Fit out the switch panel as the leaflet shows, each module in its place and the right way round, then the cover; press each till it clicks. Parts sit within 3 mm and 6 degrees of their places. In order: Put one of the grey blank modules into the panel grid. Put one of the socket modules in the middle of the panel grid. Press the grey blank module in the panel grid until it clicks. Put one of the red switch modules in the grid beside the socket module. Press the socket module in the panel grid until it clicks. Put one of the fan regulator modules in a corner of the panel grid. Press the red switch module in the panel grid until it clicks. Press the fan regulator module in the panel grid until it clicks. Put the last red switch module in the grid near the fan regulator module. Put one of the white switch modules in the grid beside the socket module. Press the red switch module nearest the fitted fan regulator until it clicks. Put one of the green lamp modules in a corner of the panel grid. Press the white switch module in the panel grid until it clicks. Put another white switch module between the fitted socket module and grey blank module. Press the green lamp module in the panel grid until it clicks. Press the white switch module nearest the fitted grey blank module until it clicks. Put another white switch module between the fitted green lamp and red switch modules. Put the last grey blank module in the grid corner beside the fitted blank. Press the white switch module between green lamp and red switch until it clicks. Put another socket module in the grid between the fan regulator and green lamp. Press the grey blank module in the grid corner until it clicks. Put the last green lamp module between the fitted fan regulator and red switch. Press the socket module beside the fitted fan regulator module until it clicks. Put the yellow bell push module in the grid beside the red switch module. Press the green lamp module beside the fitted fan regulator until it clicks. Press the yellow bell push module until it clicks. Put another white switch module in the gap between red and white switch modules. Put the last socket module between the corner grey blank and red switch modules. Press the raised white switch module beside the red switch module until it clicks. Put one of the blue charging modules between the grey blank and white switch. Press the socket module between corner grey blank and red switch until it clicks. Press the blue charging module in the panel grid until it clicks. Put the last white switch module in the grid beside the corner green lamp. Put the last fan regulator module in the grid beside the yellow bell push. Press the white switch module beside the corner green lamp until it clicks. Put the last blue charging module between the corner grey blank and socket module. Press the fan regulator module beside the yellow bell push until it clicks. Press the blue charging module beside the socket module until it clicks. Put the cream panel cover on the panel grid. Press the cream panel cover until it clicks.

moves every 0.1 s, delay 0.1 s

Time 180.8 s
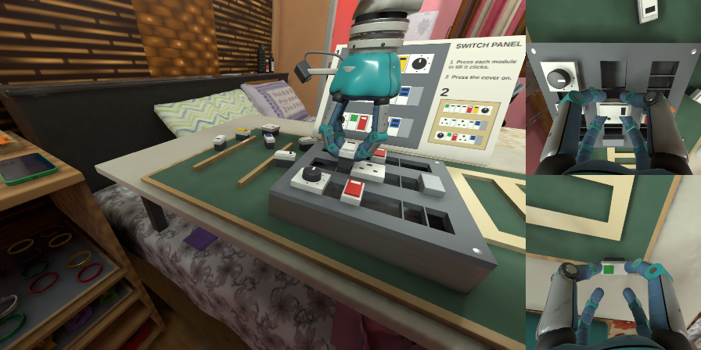C529 R660536304500600500591500542044t500471623i529500624m500529623r471500623e636466237 L534531319502600499476502597029t500522622i522500622m500479622r479500622e470445301

R500511501 L500505499t500498499i496500499m500504499r503500499
R500511500 L499503499t500501500i501500500m500499500r499500500
R500510500 L499501499t500502500i502500500m500498500r498500500
R500508500 Lt500503500i503500500m500497500r497500500
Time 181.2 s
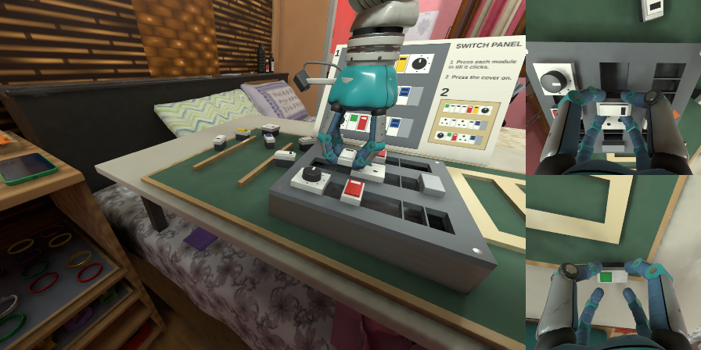C529 R660541304500600500591500542044t500471623i529500624m500529623r471500623e636469239 L534534319502600499475502597032t500523622i524500623m500478623r477500622e471447302

R500505499 Lt500504500i504500500m500496500r496500500
R500503499t500504500i495500500m500496500r505500500 L500497499t500506500i506500500m500492500r494500500
R500501499t500505500i494500500m500495500r506500500 L500488499m500492500
R500500499t500505500i494500500m500495500r506500500 L500480499t500497501i496500501m500504501r503500501
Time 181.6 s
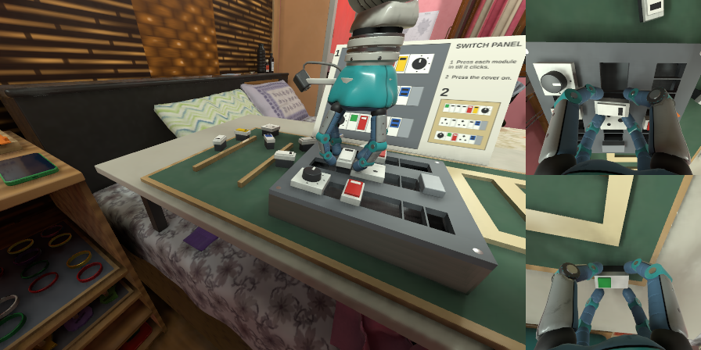C529 R660544305500600500591500542041t500473623i527500624m500528623r473500624e635471239 L534533319502600499475502597043t500528622i528500623m500472623r472500622e471447302

Rt500505500i494500500m500495500r506500500 L500484499t500490501i489500501m500511501r510500501
Rt500501500i498500499m500499500r502500499 L501493499501500501500t500489500i489500500m500512500r511500500
Rt500504498i492500497m500493497r508500497 Lt500488500i487500500m500514500r513500500
R499497499t500508496i487500494m500487494r513500494 L501499498500500501500t500493500i494500499m500506499r507500499
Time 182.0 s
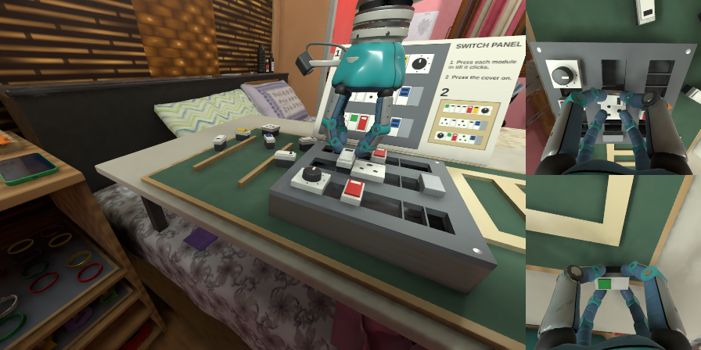C529 R660544305500600500591500542034t500476623i523500624m500524623r477500624e635471239 L535528319501600499475501597026t500519623i520500623m500480624r480500623e470444301

R497486500500499499500t500511495i483500492m500484493r517500492 L501499499500500501500t500495498i492500497m500508497r507500497
R494474501500496499500 L501500499501500501500t500497500i496500500m500505500r504500500
R484466503500490500500i485500493m500486494r515500493 L500504499t500496500i496500500m500504500r503500500
R471464507500483500500e499480496 L500508499i497500501r502500501
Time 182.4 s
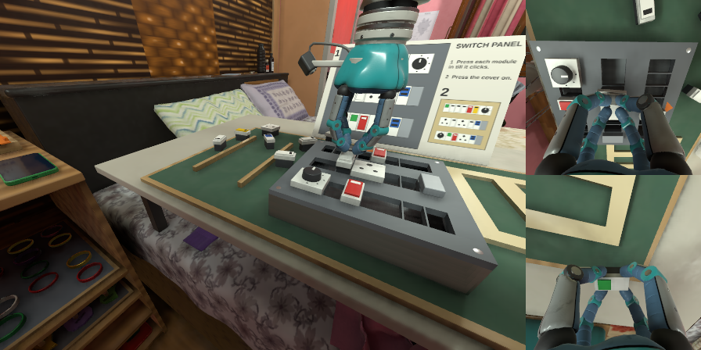C529 R658537305501600500589499546030t500478622i521500622m500522622r479500622e636468238 L535529319500600500475500597011t500513623i512500623m500488623r487500622e472445300

R460471511500475500500r514500494e497483501 L499511499t500498499i496500498m500505498r504500498
R453483513500469500500e495488506 L499515499t500494497i490500495m500511495r510500495
R449492514499466500500e494496511 L500519500t500490494i485500491m500516491r515500491
R447496515499464500500e492499515 L499521499
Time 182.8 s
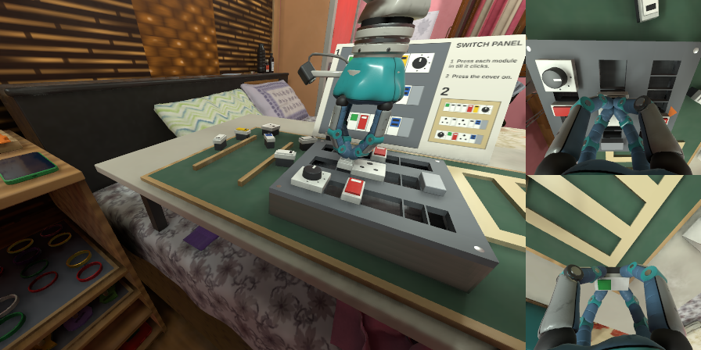C529 R640527310501600500563499578030t500478622i521500622m500522622r479500622e635460239 L535532319500600501475499597000t500508621i507500621m500494621r492500621e473446301

R448499516500464500500e490500519 L498520498
R447500517500463500500e488501521 L499513498t500494497i489500494m500511494r511500494
R447501516499463500500e486502522 L499500498t500501500i496500498m500503498r503500498
R447499516500464501500 L498487499t500513503i511500502m500488502r489500502
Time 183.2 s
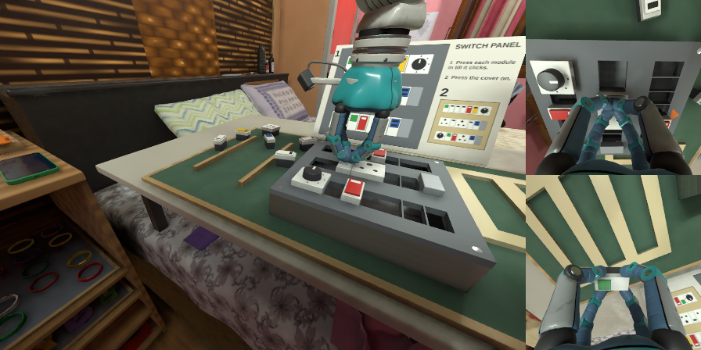C529 R616527317501600500512500599030t500478622i521500622m500522622r479500622e631461247 L535534319500600501475499597000t500507620i507500620m500495620r493500620e473448301

R447498515500464501500 L492484504t500521503i521500503m500478503r479500503
R446497514500464500500 L483490511500498500500t500519502i521500502m500479502r480500502
R445499514500464499500 L470497524500496500500
R446500515500463500500e472501527 L459499534500496500500
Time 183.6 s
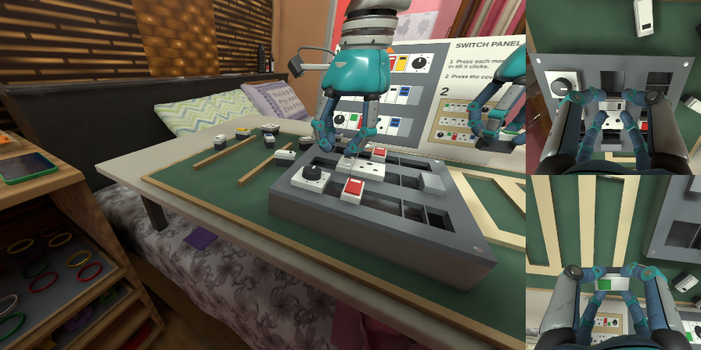C529 R593527324500600500457500590030t500478622i521500622m500522622r479500622e622462257 L530530323500600500473500596038t500527623i525500623m500476623r475500623e469445302

R443499516500461500500 L453498538500494500500
R440498516500459500500 L450498538500492500500
R439498516500458500500 L450498539500491500500
R439499516500458500500 L450499540500490500500
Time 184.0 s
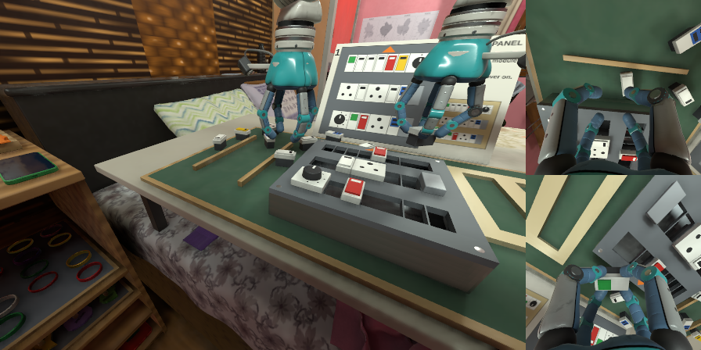C529 R567527332500600499413500550030t500478622i521500622m500522622r479500622e608463270 L509530340500600500463500593044t500529623i529500623m500471623r471500623e454443308

R439499516501459500500e449504524 L451498539500490500500
R441499515501461500500e446503520 L451498539500490500500
R452502512500468500500 L451498539500492500500
R465505509500477500500 L453500537500494501500
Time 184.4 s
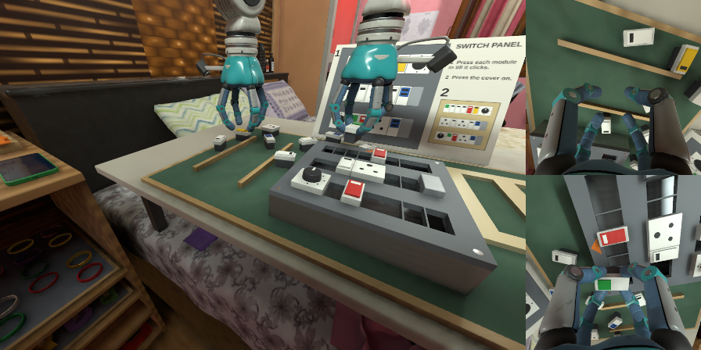C529 R541528339500600499400500492030t500478622i521500622m500522622r479500622e586467280 L488531358500600500450500586044t500529623i530500623m500471623r471500623e440447312

R482505504500488500500 L462509530500496501500
R494500501501496500500 L473514522501497500500
L486510511
L495503504
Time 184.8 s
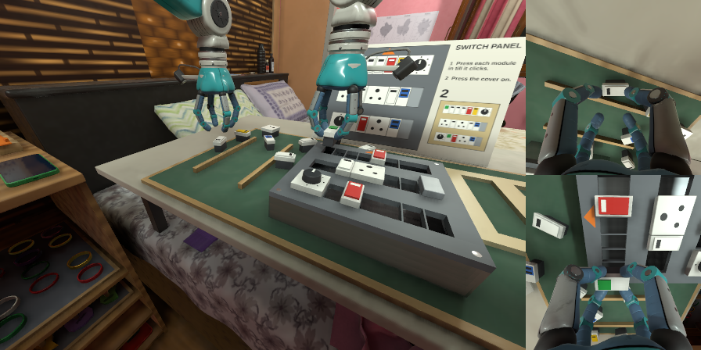C529 R534530341500600499403500476030t500478622i521500622m500522622r479500622e575470282 L472536370500600500444500583044t500529623i530500623m500471623r471500623e434455315

R500499499 L500499500500500500500
hold
hold
hold
hold
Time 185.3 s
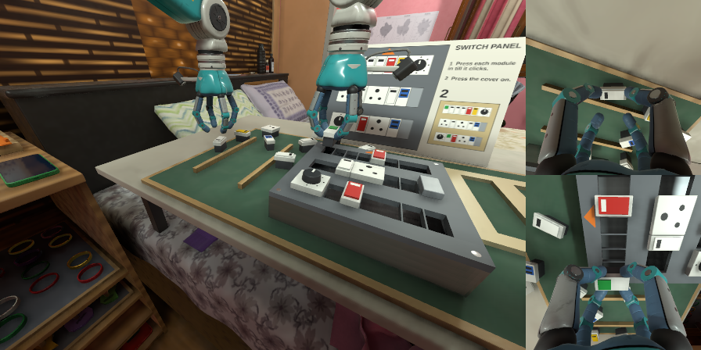C529 R534530341500600500403500476030t500478622i521500622m500522622r479500622e575470282 L472536371500600500444500583044t500529623i530500623m500471623r471500623e434456315

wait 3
R500502498500499500500 L501502499
R499506497i486499494r514499494 L501505499
R500508498 L501507499
R500506499t500507497i489499496m500490496r511499496 L501507499
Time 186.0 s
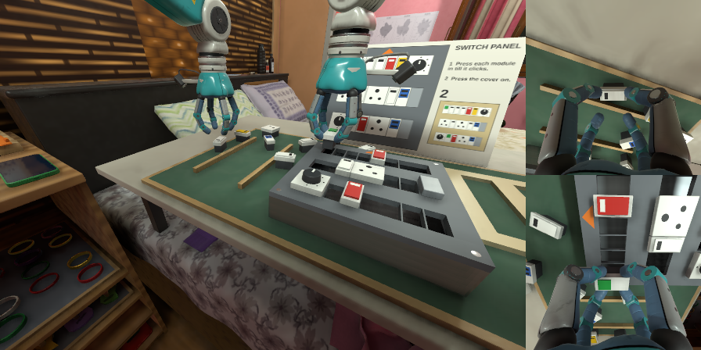C529 R534532341500600500403500475030t500478622i521500622m500522622r479500622e576470282 L472537371500600500444500583044t500529623i530500623m500471623r471500623e434457315

R500505499t500502499i496500499m500496499r504500499 L500508499
R499503499t500499500i501500500m500501500r499500500 L500509499
R500502500t500498500i502500500m500502500r498500500 L500508499
Rt500497500i503500500m500503500r497500500 L500506499
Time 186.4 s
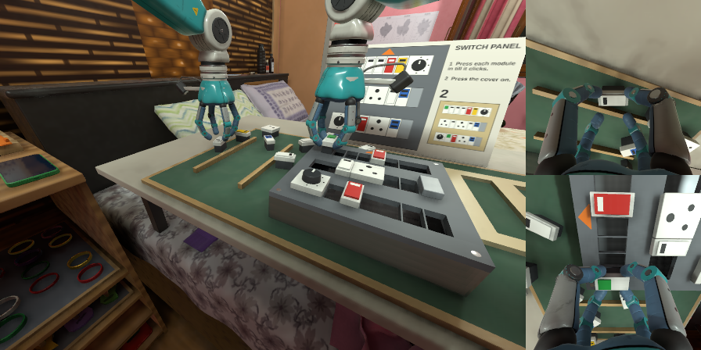C529 R534535341500600500403500475032t500477622i522500623m500523622r478500623e576472282 L473542371500600500444500583044t500529623i530500623m500471623r471500623e435460316

R500499499t500496500i504500500m500504500r496500500 L500504499
R500497499t500493500i507500500m500506500r493500500 L500503499
R500489499t500495500r494500500 L500502499
R500482499t500503501i496500501m500497501r504500501 L499501499t500496500i497500500m500503500r503500500
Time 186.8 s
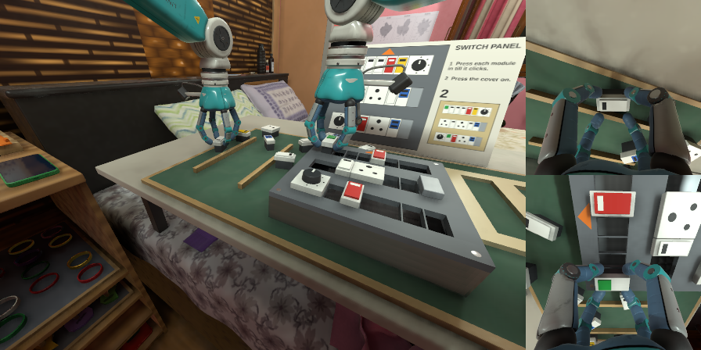C529 R534535341500600500403500475041t500472622i527500623m500527622r474500623e576472282 L473544371500600500444500583044t500529623i530500623m500471623r471500623e435461316

R500485499t500510501i489500501m500490501r511500501 Lt500495500i491500500m500504500r504500500
R499492499t500511500i488500500m500489500r512500500 L500499499t500495500i496500500
R499497500t500512500i486500499m500487500r514500499 Lt500495500i496500500m500504500r504500500
R500499500t500512500i493500499m500488500r507500499 Lt500496500i496500500m500504500r504500500
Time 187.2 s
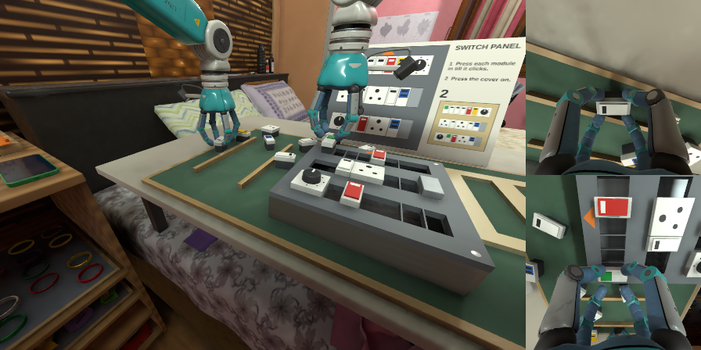C529 R534530341500600500403500475030t500479623i521500624m500522623r479500624e576470282 L473545371500600500444500583037t500525623i524500623m500474623r474500623e435462316

Rt500505500i494500500m500495500r506500500 Lt500499500m500504500
R500500499t500505500i495500500m500494500r505500500 Lt500498499i498500499m500502499r502500499
R500504499t500503498i493500497m500494497r506500497 Lt500493497i492500497m500508497r508500497
R500508499t500502500i497500500m500497500r503500500 Lt500489495i486500494m500514494r514500494
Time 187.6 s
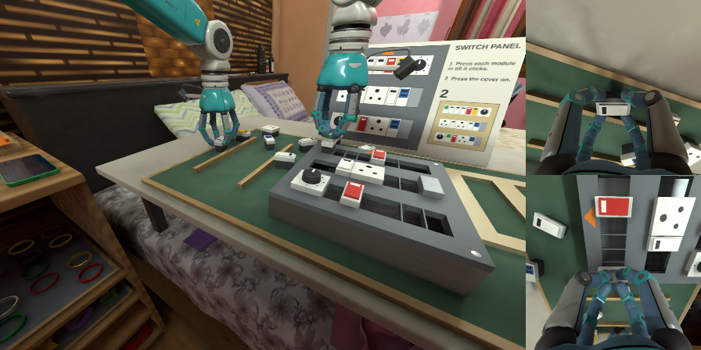C529 R534530341500600500403500475011t500488623i513500624m500513624r487500623e576470282 L473545371500600500444500583033t500523623i523500623m500476623r476500623e435462316

R500510499t500504498i494500497m500494497r506500497 L500496499500501500500t500488495i484500493m500516493r516500493
R500514499t500507497i489500495m500489494r510500495 L501492498500502500500
R500518499t500510495i485500491m500485491r515500492 L502487498500504500500m500514494r514500494
R499520498t500508496i487500492m500487492r512500493 L504482496500507500500
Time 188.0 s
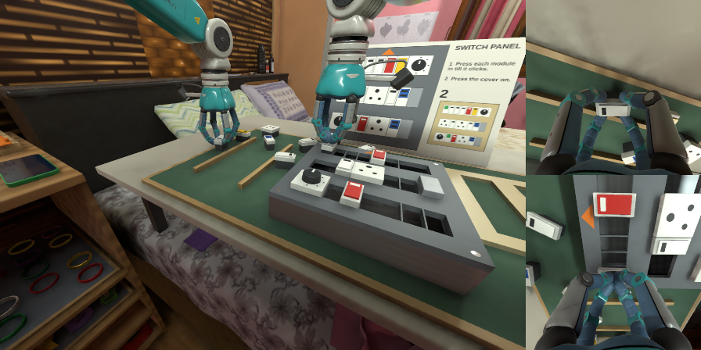C529 R534534341500600500403500475001t500493621i507500622m500507622r493500621e576472282 L473544370500600500446500584029t500521622i521500622m500478622r478500622e435461316

R499520498m500487492 L507479494500511500500
R500513499t500506497m500488493r511500494 L510478493500516500500
R500499499t500498500i497500497m500497497r502500498 L513477491499521500500
R501483497t500483503i514500501m500514501r485500502e505487499 L516476489499524500500
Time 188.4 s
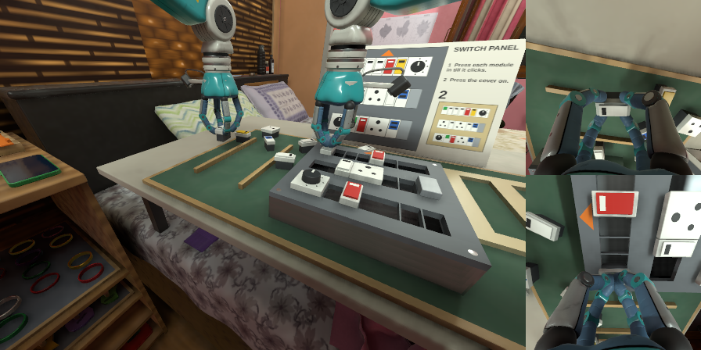C529 R534536342500600501403500475000t500494620i506500621m500507621r494500620e575474283 L476536368500600500461500592029t500521622i521500622m500478622r478500622e434455316

R508468491t500474503i526500502m500526502r474500503 L520481484500526500500
R516462482501499500500t500477502i526500502m500525502r474500503 L521488480500528500500
R529464470500498500500 L523494481500529500500
R541467461500497500500r492500500 L525498481499530500500
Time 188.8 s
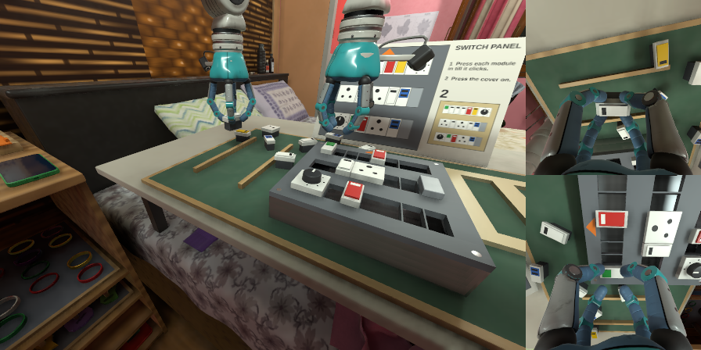C529 R538525337500600500403500474041t500471623i526500623m500526623r474500623e583466281 L484528361500600500500500600029t500521622i521500622m500478622r478500622e435450314

R548478454500496500500t500498500i503500500e564484469 L532498475499539500500
R549491451499495500500e560491464 L538498468500547500500
R549498452499495500500e554493460 L541499466500551500500
R549500453500494500500 L542499466499552500500
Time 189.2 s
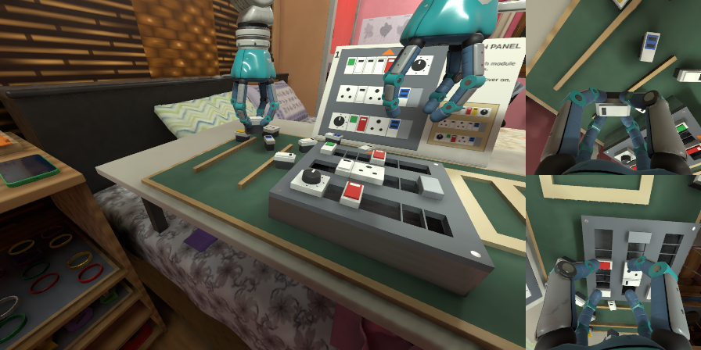C529 R557516318500600500405500469054t500466623i534500623m500534623r466500623e609459268 L498527351500600500555500583029t500521622i521500622m500478622r478500622e441450313

R549500452499494500500 L541499467499552500500e527504496
R549499452499494500500 L541499467500552499500e527502494
R549499452500495500500 L542499466500552499500e529505493
R547499454500497499500 L542499466500552500500e531509492
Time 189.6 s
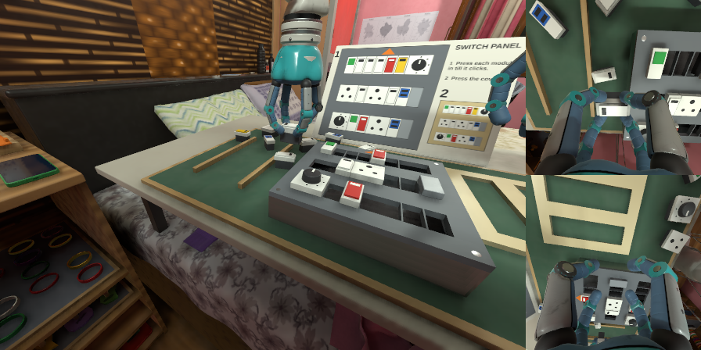C529 R579516297500600500408500461054t500466623i534500623m500534623r466500623e630457246 L517527336500600500598500518029t500521622i521500622m500478622r478500622e452451311

R539498462499498499500 L541499466500552500500
R529499471499498500500 L541500466499553500500
R516499484 L540499468499553500500
R505499494 L538499470500551500500
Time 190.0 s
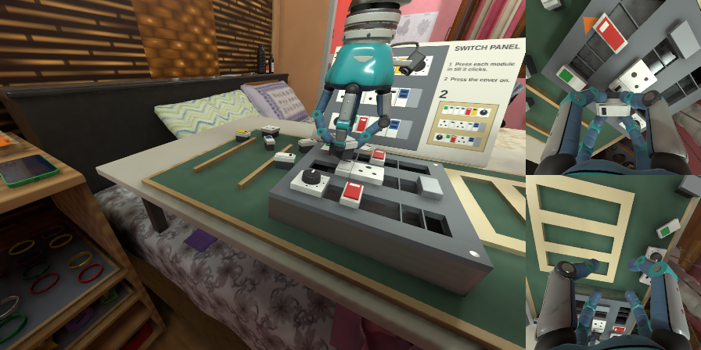C529 R596516281500600500410500457054t500466623i534500623m500534623r466500623e639455223 L535528321501600500581499442029t500521622i521500622m500478622r478500622e467456306

L529501476500543500500
L520503483500532500500
R500498500 L511503491500518500500
L503502497500507500500
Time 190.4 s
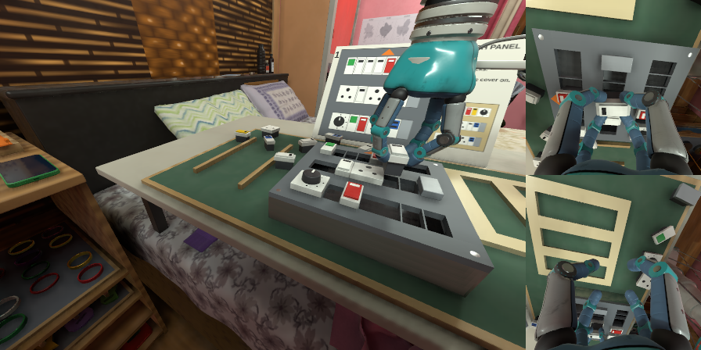C529 R597516279500600500410500457054t500466623i534500623m500534623r466500623e640455221 L549529310501600500530500405029t500521622i521500622m500478622r478500622e478461300

L500500499
hold
hold
L499499500
L498500501501499500500
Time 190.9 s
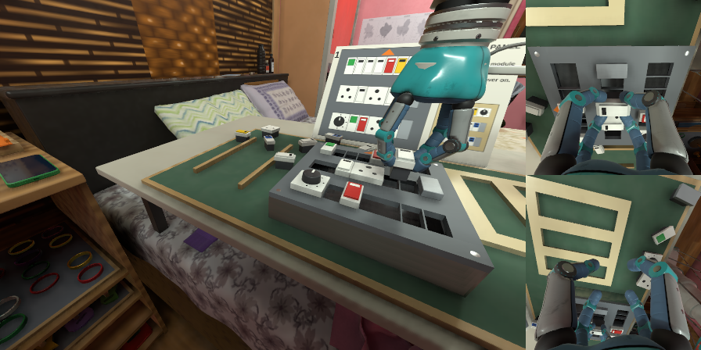C529 R598516279500600500410500457054t500466623i534500623m500534623r466500623e640454221 L550530310501600500524500403029t500521622i521500622m500478622r478500622e479461299

Re500500500 L498503501e499507501
L499506501501499501500e501510501
L500508500e501508499
L500506499t500493497i489501495m499511496r510501496e501506500
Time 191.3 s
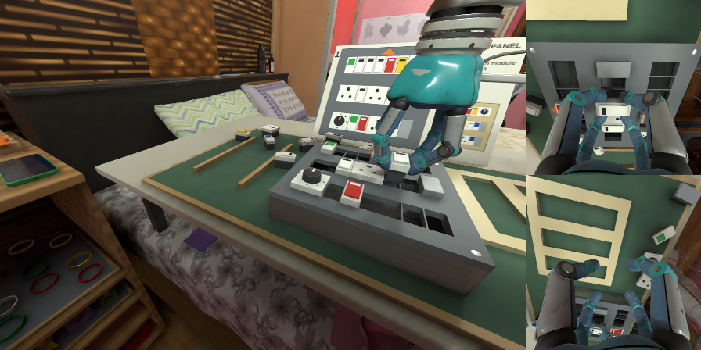C529 R597516279500600500410500457054t500466623i534500623m500534623r466500623e640454221 L549532310500600501525501403029t500521622i521500622m500478622r478500622e479463300

L500504499t500497499i496500499m500504499r504500499
L500504499t500501500i501500500m500499500r499500500
Lt500502500i502500500m500498500r498500500
L500500499t500503500i503500500m500497500r497500500
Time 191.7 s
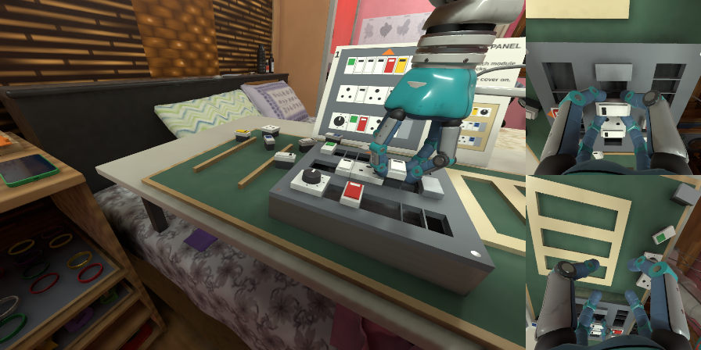C529 R597516279500600500410500457054t500466623i534500623m500534623r466500623e640454221 L549534310500600501525501403032t500522623i523500623m500477623r476500622e479466300

Lt500504500i504500500m500496500r496500500
L500497499t500508500i507500500m500493500r493500500
L499489499t500506500
L499481499t500495500i496500500m500504500r503500500
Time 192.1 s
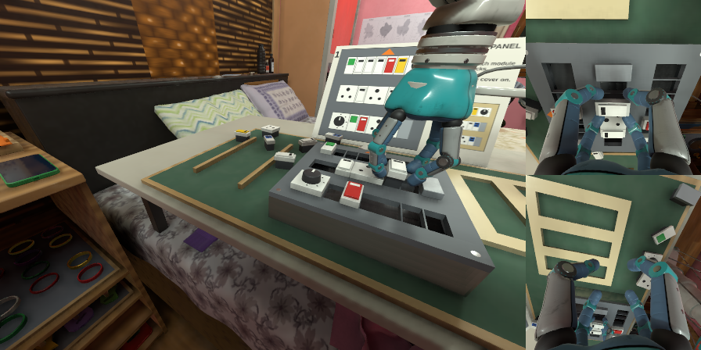C529 R597516279500600500410500457054t500466623i534500623m500534623r466500623e639454221 L549534310500600501525501403044t500528623i528500623m500472623r471500622e479466300

L500485499t500489501i489500501m500511501r510500501
L500493500t500488500i489500500
Lt500488500i488500500m500512500r511500500
L499498500499500500500t500494500i489500500m500512500r513500500
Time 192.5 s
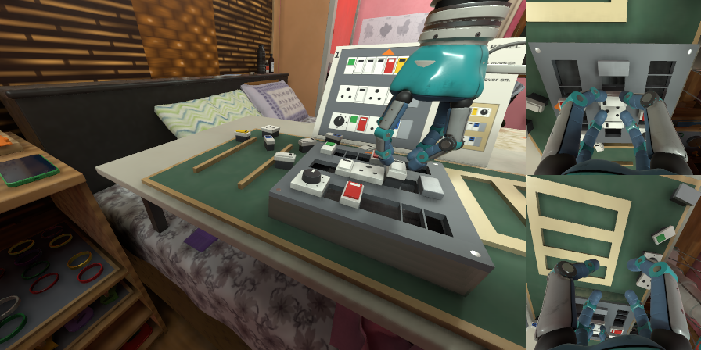C529 R598516279500600500410500457054t500466623i534500623m500534623r466500623e639454221 L549529310500600501525501403026t500518623i520500623m500479624r478500623e479463300

Lt500495500i494500500m500506500
L500500500t500496500i495500500m500506500r506500500
L500504499t500497499i495500498m500505498r503500498
L500508499t500493497i490500495m500510495r508500495
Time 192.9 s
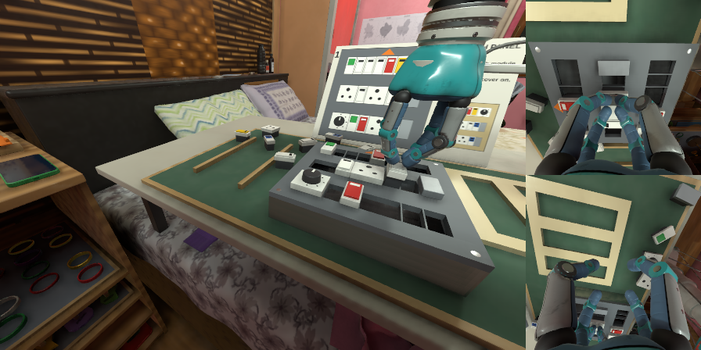C529 R598516279500600500410500457054t500466623i534500623m500534623r466500623e640454221 L549529311500600500525500403010t500511623i512500624m500488624r488500624e479463300

L500511499t500499500i499500500m500501500r501500500
L499515499i500500501m500500501r499500500
L499519500t500497499i495500498m500505498r505500498
L499522500t500493496i488500494m500512494r511500494
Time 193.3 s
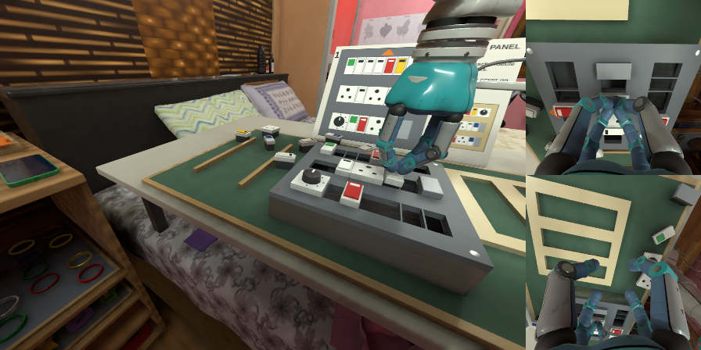C529 R598516279500600500410500457054t500466623i534500623m500534623r466500623e640454221 L549533311500600500525500403003t500508622i508500622m500492622r491500622e479465300

L499521499t500492495i487500492m500513492r513500493
L499515499t500494497i489500494m500511494r510500494
L499502499t500502500i498500498m500502498r501500498
L497486499t500517503i515500502m500485502r485500502
